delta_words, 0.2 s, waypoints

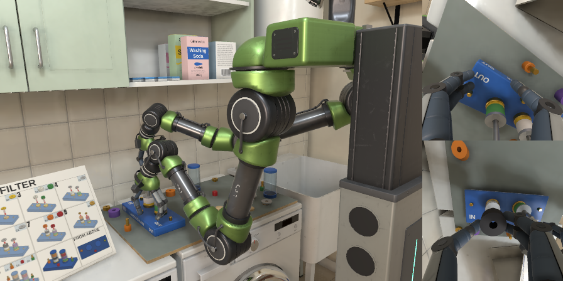R -254 363 1169, 1 100 0, 73 0 -68, 33, tips 0 -25 145, 12 26 147, -12 24 147. L -225 461 1003, 0 100 0, -91 0 41, 62, tips 0 40 145, 12 -39 147, -12 -39 147. Base. Camera 546, -1 21 98, 100 3 0

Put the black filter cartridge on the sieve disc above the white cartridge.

R left 7 down 2 near 4 ccw 1 close 15t500520492i500481494m500484495 L right 1 open 1t500500500i500499500m500499500 B500500500
